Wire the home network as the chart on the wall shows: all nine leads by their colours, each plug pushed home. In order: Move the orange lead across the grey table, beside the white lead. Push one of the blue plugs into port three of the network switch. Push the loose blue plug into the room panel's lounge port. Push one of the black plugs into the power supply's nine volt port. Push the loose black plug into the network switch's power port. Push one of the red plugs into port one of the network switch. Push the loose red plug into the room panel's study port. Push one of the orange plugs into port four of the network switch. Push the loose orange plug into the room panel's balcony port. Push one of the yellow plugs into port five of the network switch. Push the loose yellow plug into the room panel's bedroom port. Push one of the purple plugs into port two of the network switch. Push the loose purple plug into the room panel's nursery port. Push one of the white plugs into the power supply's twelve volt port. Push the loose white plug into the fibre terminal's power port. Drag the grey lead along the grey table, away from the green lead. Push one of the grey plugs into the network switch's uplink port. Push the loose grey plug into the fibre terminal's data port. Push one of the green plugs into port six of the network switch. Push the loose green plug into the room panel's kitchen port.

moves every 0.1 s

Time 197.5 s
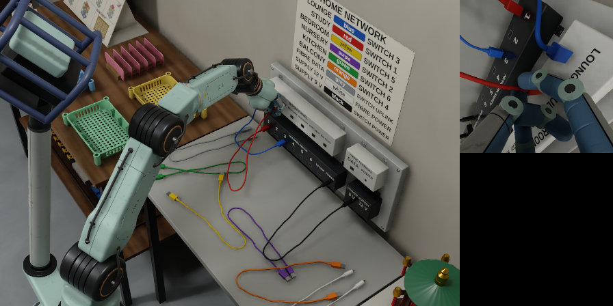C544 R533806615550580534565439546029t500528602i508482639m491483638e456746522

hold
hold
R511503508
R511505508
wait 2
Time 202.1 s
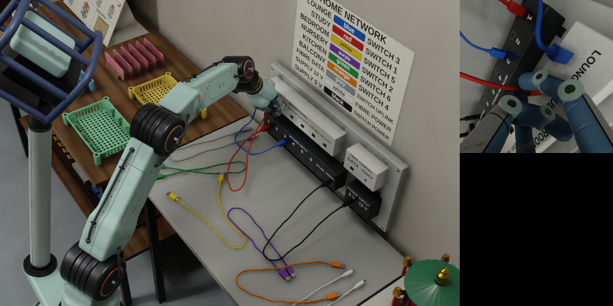C544 R533806615549581532566442547028t500528602i507483639m490484639e457747523

R509498509
R511498510
R512498511
R512498512
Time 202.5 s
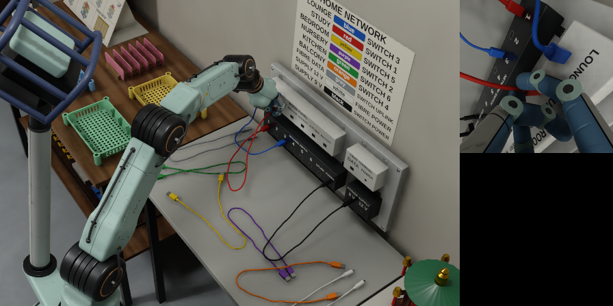C544 R533806615548582532567442547031t500528602i507481638m490481638e457748524

R513498513
R515498514
R516498515503499498500
R517498516
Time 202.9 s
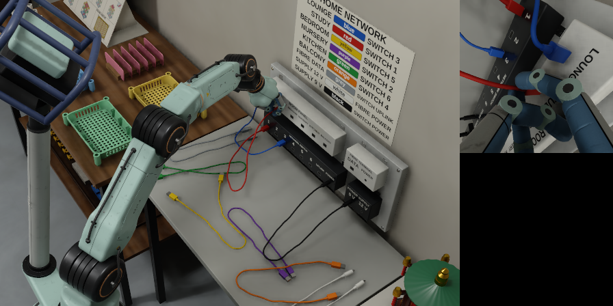C544 R534806615548582532567443548032t500528602i507480637m490480637e458749525

R504504504499500500500
hold
R506504506501500500500
hold
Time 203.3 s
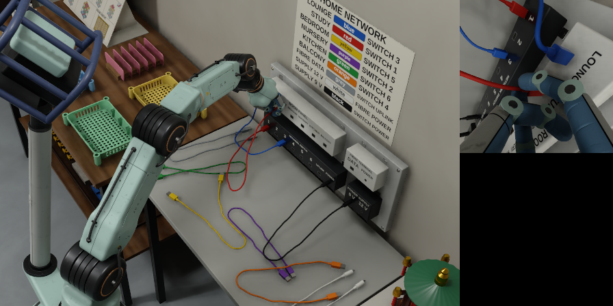C544 R533807615547583531568444548028t500528602i507483639m490483639e457748524

hold
hold
R508502507
R509501507
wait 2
R508503507501500499500
R509505507
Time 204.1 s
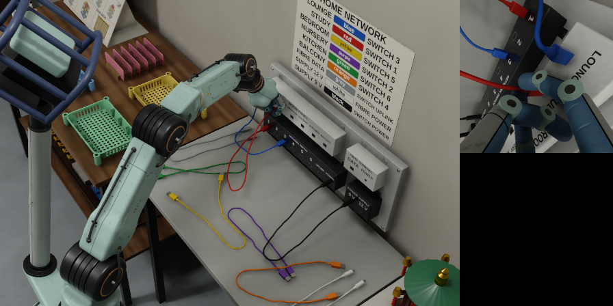C544 R533807615547583530568444548028t500528602i507483639m490483639e458749524

hold
hold
hold
R505505504
R501505501
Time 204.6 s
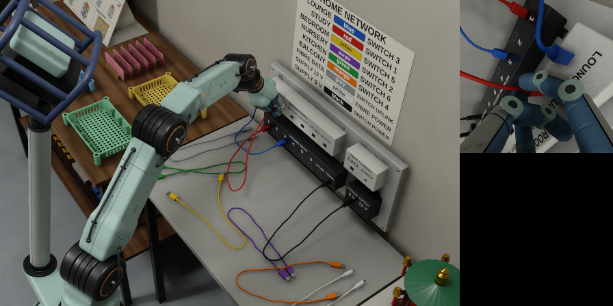C544 R533807615547583531568444548026t500528602i507485639m490485640e457748524

R498504500
R497504499
R495503498
R494502497
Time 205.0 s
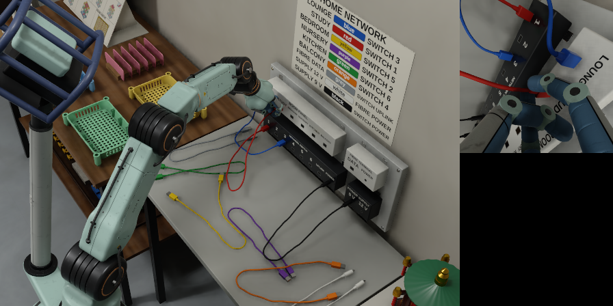C544 R530808613547583531567444548016t500528602i507495644m490495644e455745521

R496501498i489503496m513504496
Ri488499494m514500494
Ri487497493m514498493
hold
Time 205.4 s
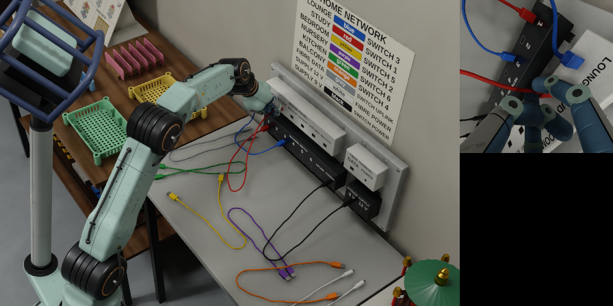C544 R529808612547582531567443548014t500528602i507499645m490499646e455744520

Ri488496493
hold
hold
hold
R497500500
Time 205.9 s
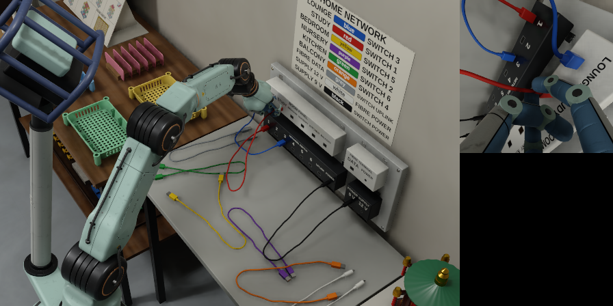C544 R529808612547582531567443548015t500528602i507499645m490499645e455744520

R496500499
R496500498
hold
hold
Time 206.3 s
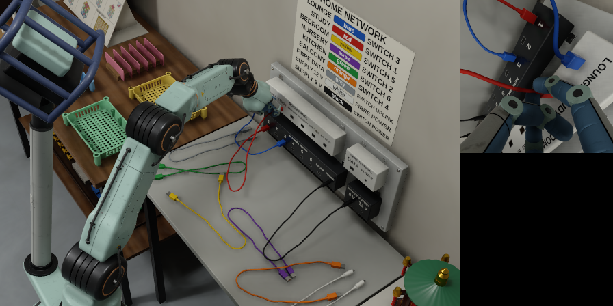C544 R529808612547582531567443548014t500528602i507500646m490501646e454743520

hold
Ri511506500m489506499
hold
Ri511506499m489506499
Ri511507500m490507500
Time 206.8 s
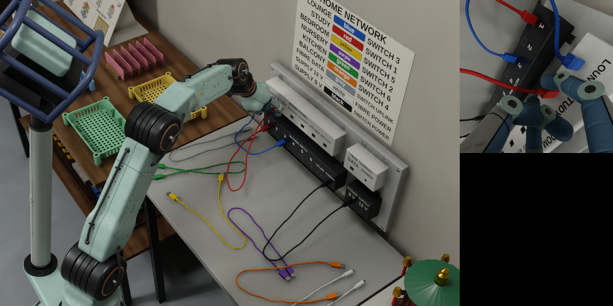C544 R528808612547582531567443548029t500528602i517505645m480506645e454743520

Ri504505501m498504501
Ri501504502m502503502
Ri498502502
Rm503500501
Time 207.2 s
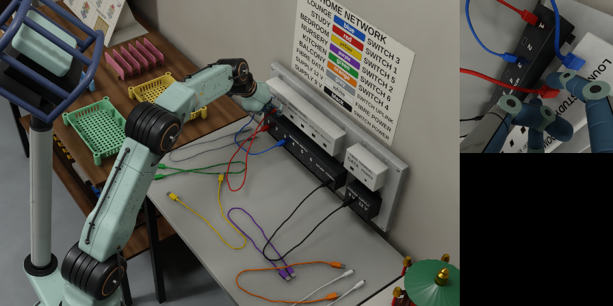C544 R528808612547582531567443548032t500528602i519510647m480510647e454743520

Rm502500500
hold
hold
R497492496
R494483489
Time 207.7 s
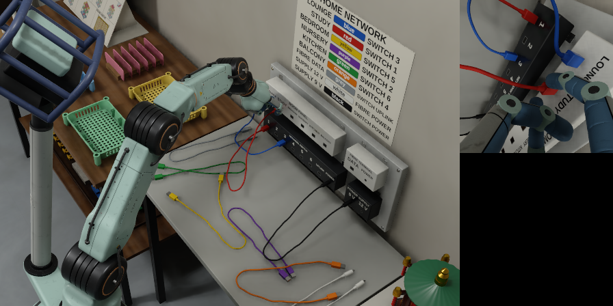C544 R527805610547582531567443548031t500528602i519510647m481510647e453743519

R495479476500501500500
R499481464500503501500
R506489455499507502500
R514499448498511502500
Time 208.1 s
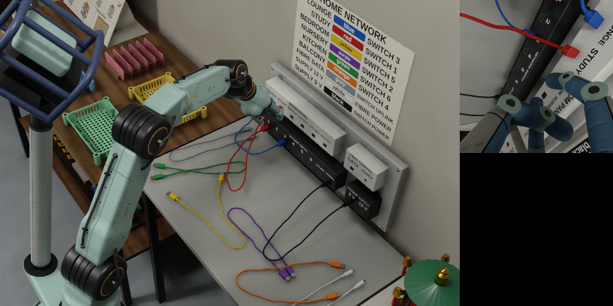C544 R528799594548583527571445543031t500528602i519510647m481511647e449735508

R518507447498513503500
R521511447498514503500
R523514448499514503500
R524517449499514503500
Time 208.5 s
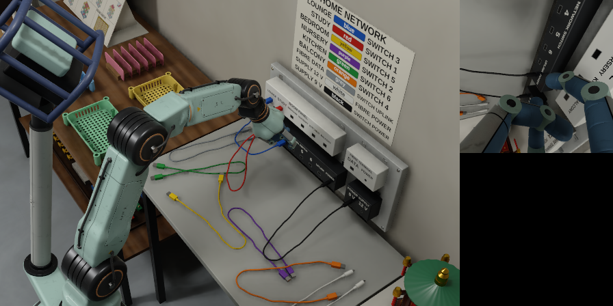C544 R536804573549585518580448530031t500528602i518510647m481511647e448732500

R524519451498515503500
R525521453499515503500
R525523454499514503500
R525525454499514503500
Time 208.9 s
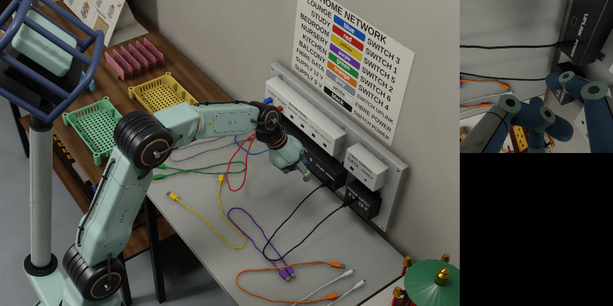C544 R548814549547588505588453510031t500528602i518510647m481511647e452732498

R525526455499514503500
R525528457500514503500
R525530458500513502500
R525533459500512502500
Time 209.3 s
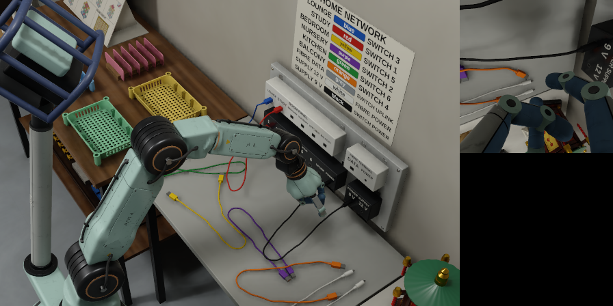C544 R559827530543590496590457492031t500528602i518510647m481511647e460736498

R523535462500511502500
R521537464500510502500
R517535472500506501500
R513533479500503500500
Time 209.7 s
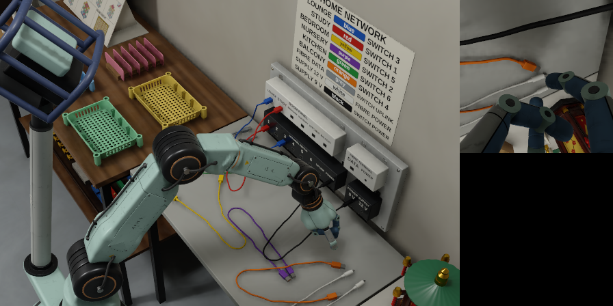C544 R567843516539592492590460481031t500528602i518510647m481511647e470743497

R507527488500502500500
R503520495
R501510498
R500503499
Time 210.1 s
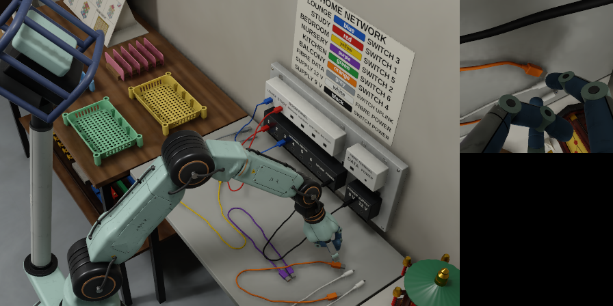C544 R569850513539592491589460480031t500528602i518510647m481511647e475746497

hold
hold
R500508500500501500500
R500515500500502500500
R500521500500502500500
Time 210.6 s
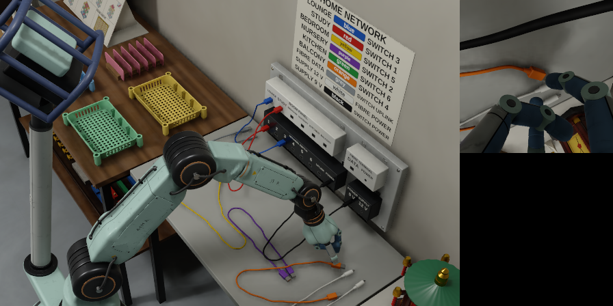C544 R569852513539592491589460479031t500528602i518510647m481511647e476748498

R499523500500502499500
R499519500500502499500
R500512500
R500507500
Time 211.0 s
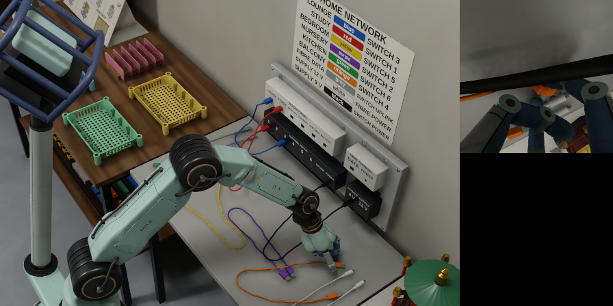C544 R569861513540591489588459476031t500528602i518510647m481511647e479751499

hold
hold
hold
R500499500
hold
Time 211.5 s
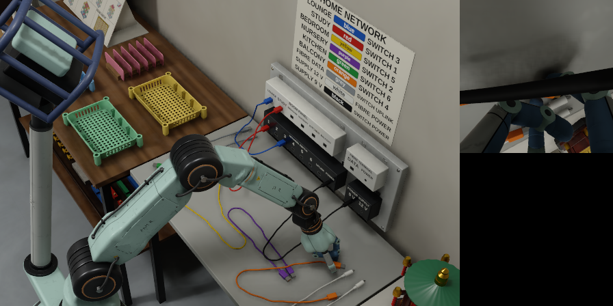C544 R569862513540591489588459476031t500528602i518510647m482511647e479751499

hold
hold
Ri487493499m513493499
Ri480489491m519489491
Ri480488489m520489489
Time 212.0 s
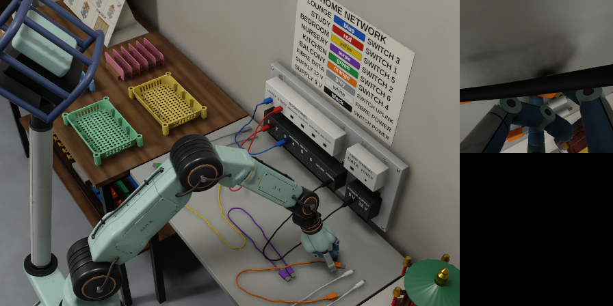C544 R569861513540591490588459476023t500528602i513507647m487506647e479751499

Ri478488486m522489486
Ri477492485m524493485
Ri475496485m526498485
Rm526501485
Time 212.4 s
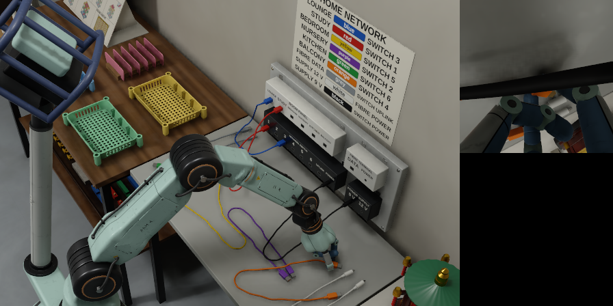C544 R569861513540591490588459476020t500528602i513501645m488500644e479751499

hold
Rm526500485
hold
hold
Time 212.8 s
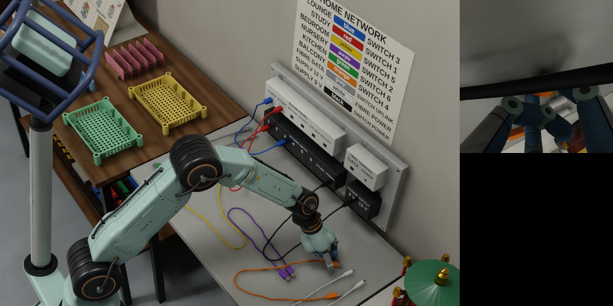C544 R569861513540591490588459476019t500528602i513502645m488501644e479751499

R500494500
R500486500
R500480500
R501477500
